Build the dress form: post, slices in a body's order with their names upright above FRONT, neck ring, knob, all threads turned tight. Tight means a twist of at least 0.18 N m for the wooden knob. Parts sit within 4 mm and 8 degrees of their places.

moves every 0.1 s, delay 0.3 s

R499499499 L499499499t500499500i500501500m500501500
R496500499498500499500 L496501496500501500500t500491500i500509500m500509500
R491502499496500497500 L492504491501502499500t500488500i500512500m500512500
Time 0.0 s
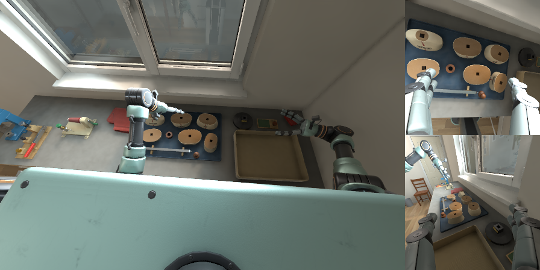C565 R600648338413521544546505589126t500425646i512574647m488574647e608604253 L453649351521592532597477502126t500575645i512426647m488426647e433624259 E504564

R482506498492500493500 L484510483502503498500t500489500i500511500m500511500
R473510497487501490500 L476515476502505497500t500492500i500511500m500511500
R463514496483503487500 L469520467502508497500t500494500i500511500m500511500
R455519494482506485500 L465523460502510496500t500494500i500511500m500511500
R452522490483511485500 L463524456502511496500t500494500i500511500m500511500
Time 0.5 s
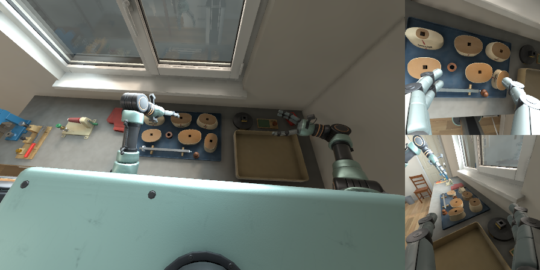C565 R595651338414530541546510588126t500425646i512574647m488574647e607605249 L449652346523592533597476499106t500562646i512439647m488439647e427624254 E504564

R452522485486516486500 L464523455501511496500t500493500i500511500m500511500
R455519480490521488500 L465522454499512498500t500492500i500511500m500511500
R459515475495524490500 L467521453497513499500t500492500i500511500m500511500
R467509470498526492500 L469520453495514501500t500491500i500512500m500512500
R475503465501527494500 L471519452494514502500t500491500i500512500m500512500
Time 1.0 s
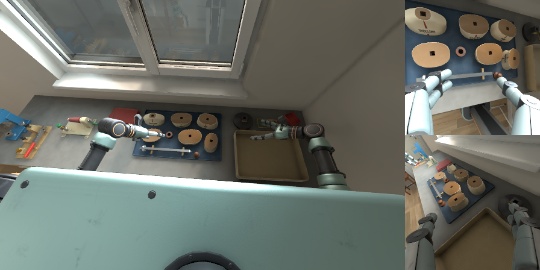C565 R573663334434562542566521572126t500425646i512574647m488574647e602613233 L432664325535589529593470480079t500553646i512456647m488456647e393611234 E504564

R483497459503527496500 L471518451493515505500t500491500i500505500m500505500
R491491455504526496500 L472517451491516507500t500489500i500506500m500506500
R499486452505524496500 L474517451490516510500t500488500
R505483450505522496500 L473518451489517513500t500499499i500503499m500503499
R508482453504518495500 L474519452489518515500t500491498i500509498m500509498
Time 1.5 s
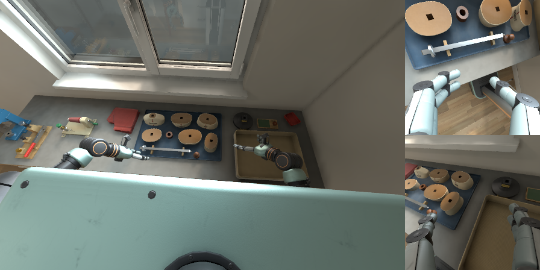C565 R559665316468568566594512532126t500425646i512574647m488574647e584617202 L416675300536593511587471459052t500539646i512470647m488470647e372587227 E504564

R509482458503514495500 L473520452489518518500t500495500i500501500m500501500
R508486468502510496500 L472522454489518521500t500491498i500505499m500505499
R507490479502506497500 L471523456490518523500t500499501i500497501m500497501
R504495490501503499500 L473522461492517522500
L476520467493515520500t500502501
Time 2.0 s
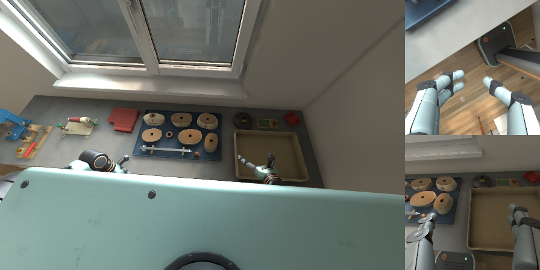C565 R562656293498564577600503500126t500425646i512574647m488574647e565601173 L400686274509598484576483437033t500527645i512477646m488477646e372585222 E504564

R502500500500501500500 L481517474495511517500
L487512483497508512500
L493506491498504507500
hold
L500500501500500501500
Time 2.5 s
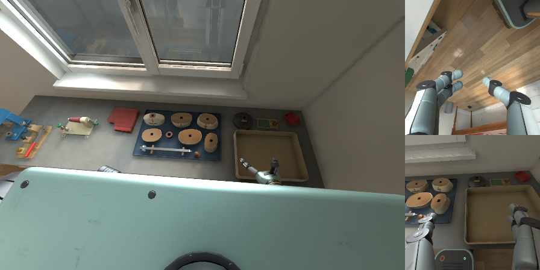C565 R563654289503563577600501495126t500425646i512574647m488574647e561595168 L386696256470592475561498420035t500527646i512475647m488475647e388598207 E504564

hold
hold
hold
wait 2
L501499501
hold
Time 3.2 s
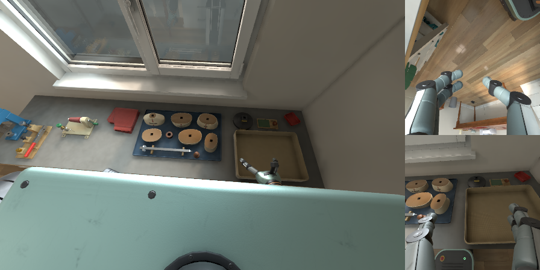C565 R563654289503563577600501495126t500425646i512574647m488574647e561595168 L384698255466591475559500419035t500527646i512475647m488475647e392600205 E504564

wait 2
B500500497
B501500488
B503499475
B504498462
B505498450
B506498441
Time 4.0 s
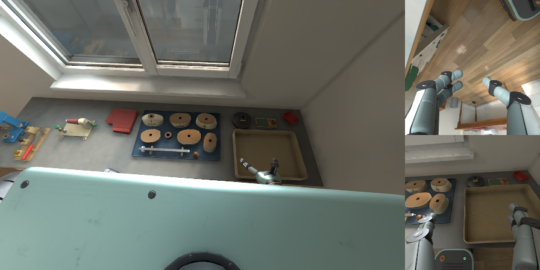C565 R563654289503563578600501495126t500425646i512574647m488574647e561595168 L384697255466591475559500419035t500527646i512475647m488475647e392600205 E504564

B507498433
B507497428
B507497424
B507497423
R501500500 B507497424
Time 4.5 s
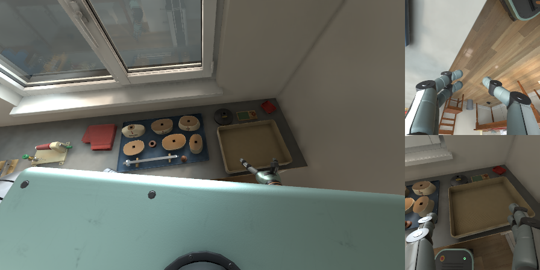C565 R563654289503563577600501495126t500425646i512574647m488574647e562595169 L384697255466591475559500419035t500527646i512475647m488475647e392600202 E504564

B507497424
B507497431
B506498437
B505498445
B504499456
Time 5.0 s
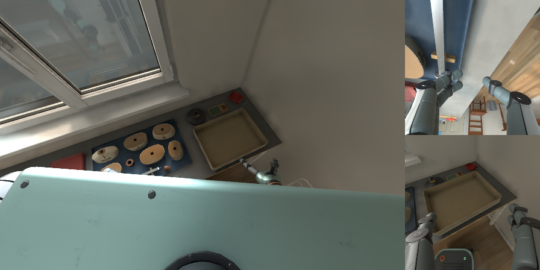C565 R563654289503563577600501495126t500425646i512574647m488574647e562595169 L384697255466591475559500419035t500527646i512475647m488475647e392600202 E504564

B503499468
B502499480
hold
hold
hold
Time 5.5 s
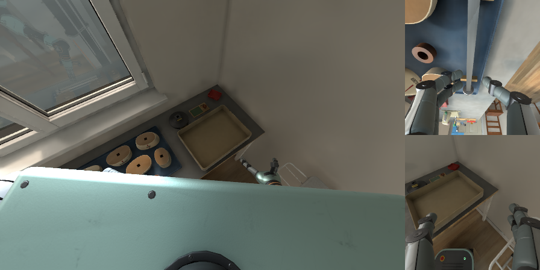C565 R563654289503563577600501495126t500425646i512574647m488574647e561595168 L384697255466591475559500419035t500527646i512475647m488475647e392600204 E504564

hold
hold
hold
L501503501
L500509501
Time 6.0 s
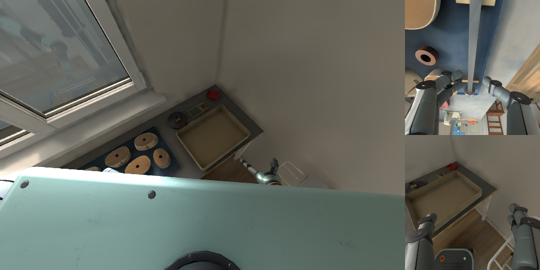C565 R563654289503563577600501495126t500425646i512574647m488574647e560595168 L384697255466591475559500419035t500527646i512475647m488475647e392600206 E504564

L500516501
L500521502500501500500
L500522502
L500520502500501500500
L501516501
L501512500
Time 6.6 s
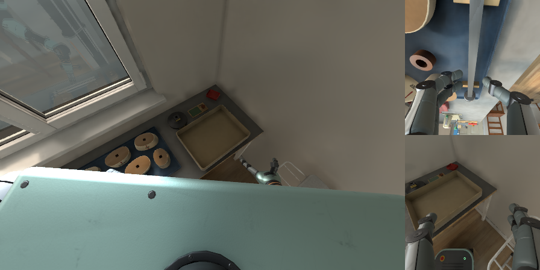C565 R563654289503563577600501495126t500425646i512574647m488574647e560595168 L384704256466591475558500419035t500527646i512475647m488475647e396605206 E504564

L500508500
L500505500
hold
hold
hold
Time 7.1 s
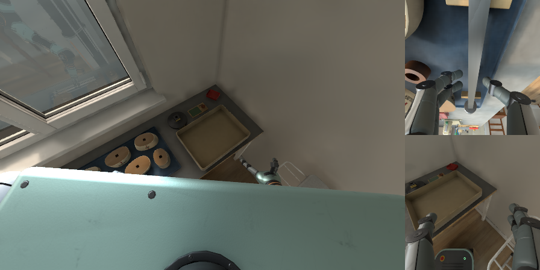C565 R563654289503563577600501495126t500425646i512574647m488574647e560595168 L384712256466591475558500418035t500527646i512475647m488475647e402609209 E504564

Lt500495500i500505500m500505500
hold
Lt500495500i500506500m500506500
Lt500495500i500506500m500506500
Lt500495500i500506500m500506500
Lt500495500i500506500m500506500
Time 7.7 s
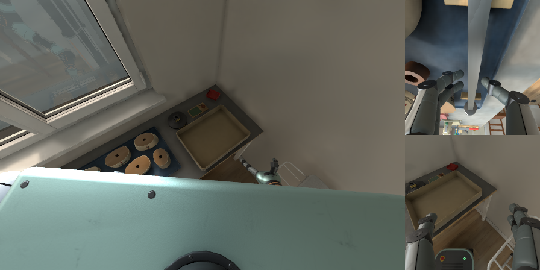C565 R563654289503563577600501495126t500425646i512574647m488574647e560595168 L384713256466591475558500418029t500524646i512478647m488478647e402610209 E504564

Lt500495500i500506500m500506500
Lt500495500i500506500m500506500
Lt500495498i500504498m500504498
Lt500484492i500512494m500512494
Lt500473485i500520490m500520490
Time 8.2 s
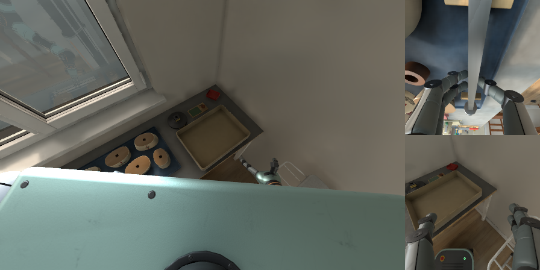C565 R563654289503563577600501495126t500425646i512574647m488574647e560595168 L384713256466591475558500418014t500517646i512486647m488486647e402610209 E504564

Lt500471483i500523489m500523489
L500496501t500472484
L501492501m500523489
L501484500i500523489
L500474499
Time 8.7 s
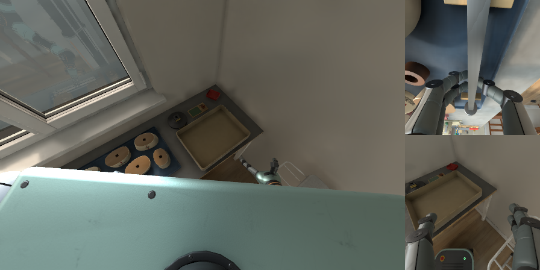C565 R563654289503563577600501495126t500425646i512574647m488574647e560595168 L384713256466591475558500418009t500514645i512487646m488487646e402610209 E504564

L500469500
L500473500
L500481500
L501491500
hold
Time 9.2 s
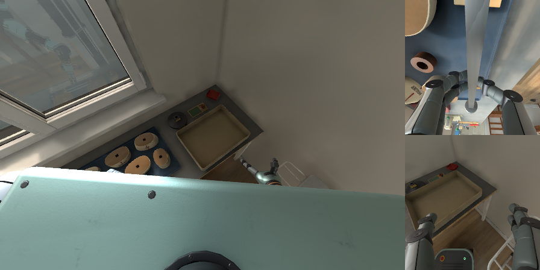C565 R563654289503563577600501495126t500425646i512574647m488574647e560595168 L384702256466591476558500418009t500514645i512487646m488487646e396604206 E504564

hold
hold
L503495505501500499500
L507491511502500497500
L513485520504500494500
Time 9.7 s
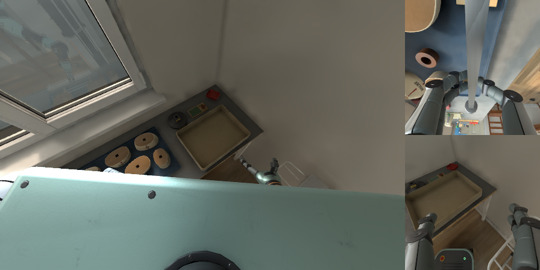C565 R563654289503563577600501495126t500425646i512574647m488574647e560595168 L384699256466591476558500418009t500514644i512487646m488487646e393601206 E504564

L519481528505500491500
L524476537507500488500
L526473542509500486500
L527472545509500485500
L527473546509500485500
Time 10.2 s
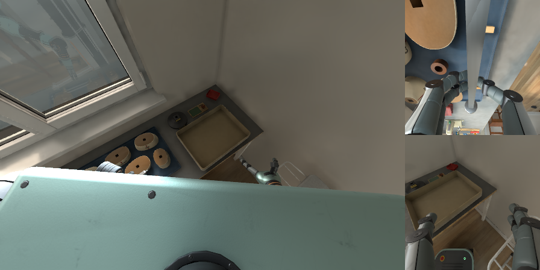C565 R563654289503563577600501495126t500425646i512574647m488574647e560595168 L391693265476595482558499418009t500514644i512487646m488487646e388599209 E504564

L525474545509500486500
L524475546510500486500
L524476547510500486500
L523478547510500486500
L523479547510500486500
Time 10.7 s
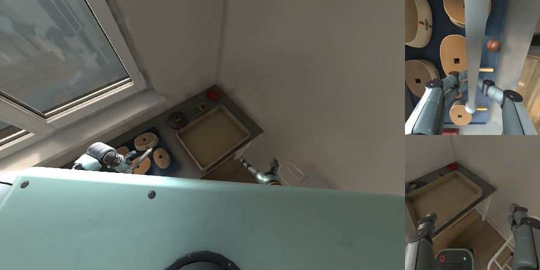C565 R563654289503563577600501495126t500425646i512574647m488574647e561595167 L405679289503600498557497418009t500514644i512487646m488487646e377593220 E504564

L524479549510500486500
L523480549510500486500
L523481549510501486500
L523482550510500487500
L523483549510500488500
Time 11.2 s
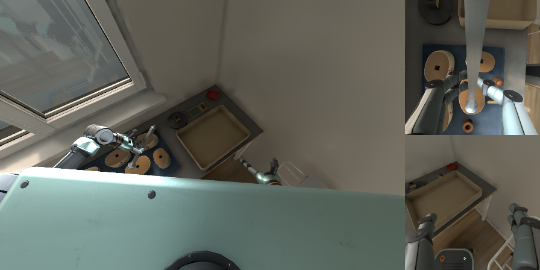C565 R563654289503563577600501495126t500425646i512574647m488574647e561595167 L418668315529595516556497417009t500514644i512487646m488487646e377596231 E504564

L524484550510500488500
L524485550510500487500
L524486549510500488500
L523487549510499489500
L524487549509499489500
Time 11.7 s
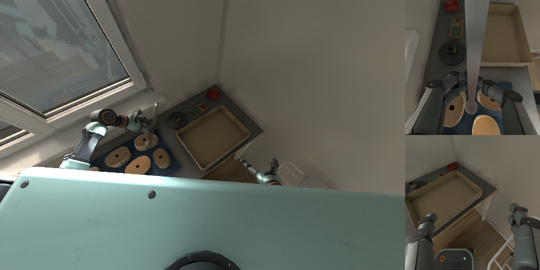C565 R563654289503563577600501495126t500425646i512574647m488574647e560595167 L431660343550581531555498416009t500514644i512487646m488487646e389609244 E504564

L525488550509499489500
L526489550509499489500
L526490549509499490500
L524490543508499491500
L520492536507499492500t500474486m500524488
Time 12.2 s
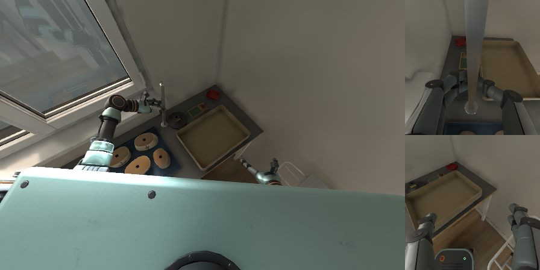C565 R563654289503563577600501495126t500425646i512574647m488574647e560595167 L444654370566562544555500417009t500514644i512487646m488487646e406616263 E504564

L514494524505499495500
L509495514503499497500
L504497506
hold
hold
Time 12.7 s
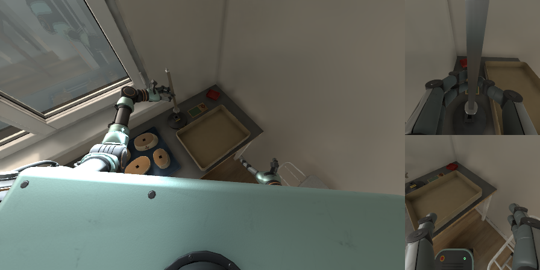C565 R563654288503563577600501495126t500425646i512574647m488574647e560595166 L455650389573546551556502417009t500514644i512487646m488487646e418612280 E504564

L500498499
hold
hold
hold
hold
L500498497
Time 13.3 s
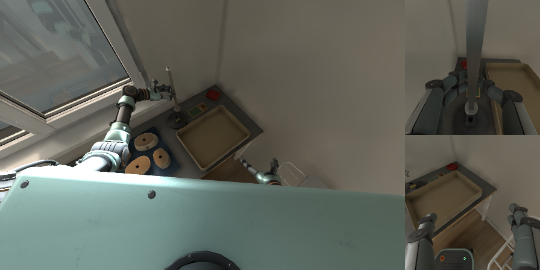C565 R563654289503563577600501495126t500425646i512574647m488574647e560595167 L455650391573546551557502418009t500514644i512487646m488487646e420612283 E504564

hold
L500498497
hold
hold
hold
L498501497501500499500
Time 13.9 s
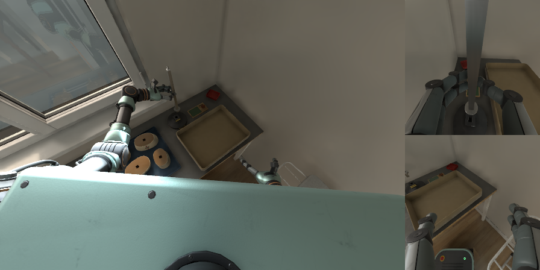C565 R563654289503563577600501495126t500425646i512574647m488574647e560595167 L455650390573546551557502418009t500514644i512487646m488487646e420612282 E504564

L495505495
L491511493501500499500
L489515492501500499500
L490517492501500499500
L493516494501499499500
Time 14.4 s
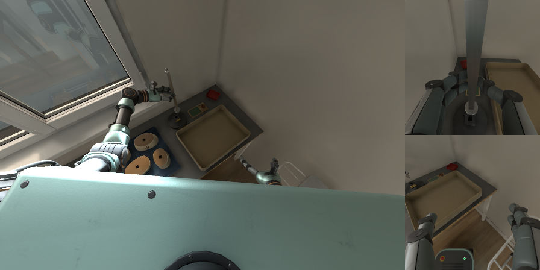C565 R563654289503563577600501495126t500425646i512574647m488574647e560595167 L454652389573544551557502418009t500514644i512487646m488487646e419612281 E504564

L496514496
L500510497501500500500
L501507498
L501507499
L500507499
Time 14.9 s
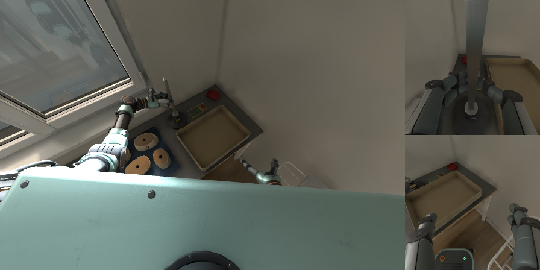C565 R563654289503563577600501495126t500425646i512574647m488574647e560595167 L450661387574543553558502418009t500514644i512487646m488487646e418612281 E504564

L500509499
L500510499
L500509499
L501506498
L501504498
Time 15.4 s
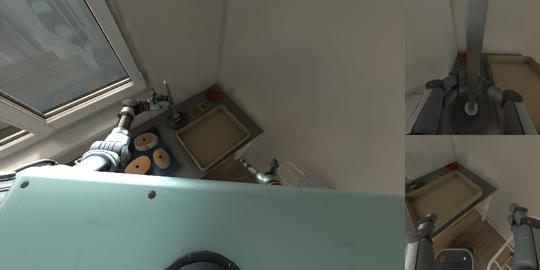C565 R563654289503563577600501495126t500425646i512574647m488574647e560595167 L450666387574542553557502418009t500514644i512487646m488487646e419611283 E504564

hold
hold
hold
L500500499t500486494i500512495m500513495
Lt500501500i500501500m500501500
Lt500501500i500499500m500499500
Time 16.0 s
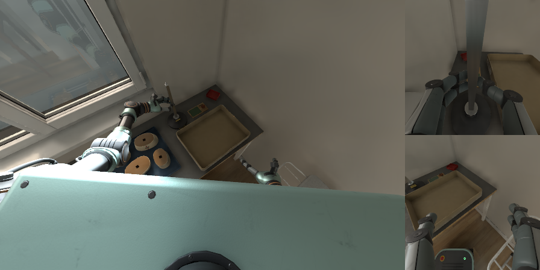C565 R563654289503563577600501495126t500425646i512574647m488574647e560595167 L450669387574542553557502418009t500514644i512487646m488487646e420610285 E504564

Lt500502500i500497500m500497500
Lt500503500i500496500m500496500
L500499498t500508500i500491500m500491500
L497497497t500516501i500484500m500484500
L493494494t500523501i500478500m500478500
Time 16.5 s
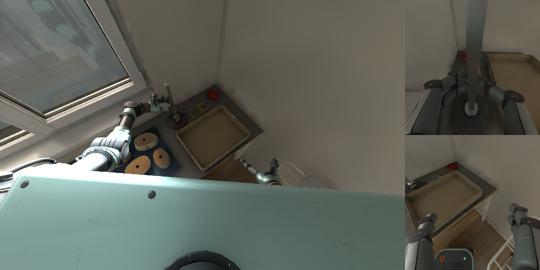C565 R563654289503563577600501495126t500425646i512574647m488574647e560595167 L450669387574542553557502418015t500517645i512484647m488485647e420610286 E504564

L486491489t500526500i500474500m500474500
L479490483500501501500t500527500i500473500m500473500
L472492477501503504500t500527499i500472499m500472499
L467496472502506507500t500524500i500474499m500473499
L465503468503509511500
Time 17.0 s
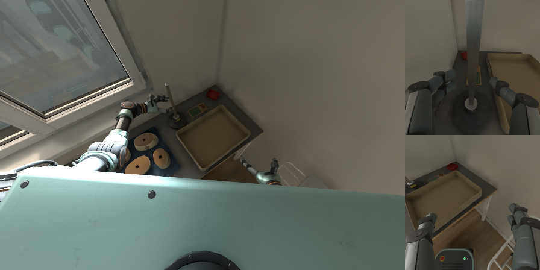C565 R563654289503563577600501495126t500425646i512574647m488574647e560595167 L446667384574543553557502418070t500545646i512458647m488458647e417611282 E504564

L464509464503513515500i500490499
L466514460504517517500t500505499i500497500
L470515459504520518500t500502499
L477515459504523518500
L484513461504525517500
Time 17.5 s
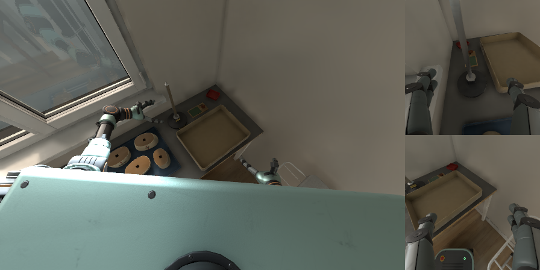C565 R563654289503563577600501495126t500425646i512574647m488574647e560595167 L428669368572555543541516410126t500573646i512426646m488426647e405612270 E504564

L489513462504527516500
L494513464503527514500
L497512466503528513500
L500511467503530512500
L502510470502530511500
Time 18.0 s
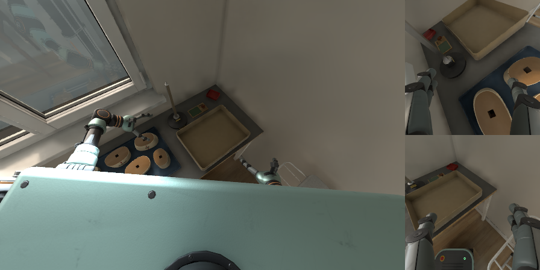C565 R563654289503563577600501495126t500425646i512574647m488574647e560595167 L417677347565574517492529405126t500574645i512426647m488426647e397611263 E504564

L504511472501530510500
L506510474501530508500
L506509477500530508500
L507508479499530507500
L508507481499531506500
